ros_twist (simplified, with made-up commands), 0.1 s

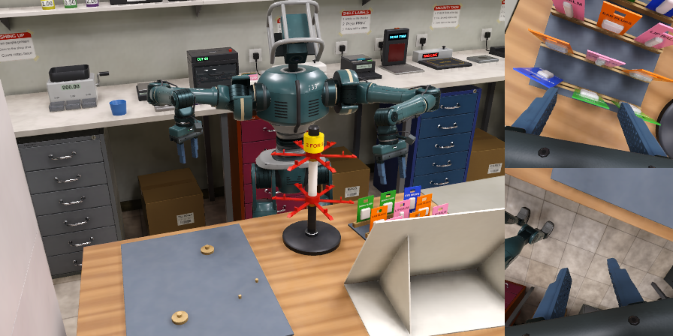R 379 -422 248, -1 1 -100, 70 -72 -1, 46. L 491 267 170, 25 11 -96, 40 -92 -1, 77. Base. Camera 1918 -321 907, -90 7 -42, 9 100 -3

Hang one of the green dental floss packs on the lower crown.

right_twist: {linear: {x: 0.000, y: 0.000, z: 0.000}, angular: {x: 0.00, y: 0.00, z: 0.00}}
right_gripper: {position: 0.046}
left_twist: {linear: {x: 0.058, y: -0.188, z: -0.021}, angular: {x: 0.21, y: -0.52, z: -0.19}}
left_gripper: {position: 0.073}
cmd_vel: {linear: {x: 0.000, y: 0.000}, angular: {z: 0.00}}
